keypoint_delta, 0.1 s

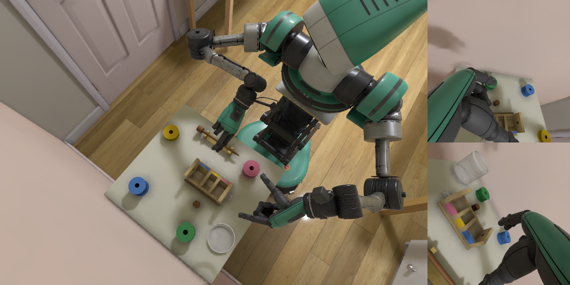R 21 821 349, -44 89 -7, -31 -22 -92, 96, tips 15 -12 123, 23 106 124, 6 106 125, -10 40 66, -21 39 59. L 99 669 107, -66 48 58, 50 -30 81, 72, tips 15 12 123, 16 -105 124, 6 -44 75, -10 -40 66, -22 -39 60. Camera 1885, -1 93 37, 100 1 0

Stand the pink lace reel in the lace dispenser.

R557522475454482500508496486t500500500i500500500m500500500r500500499l500500500 L500500500498501496502499504t500500500i500500500m500500500r500500500l500500500
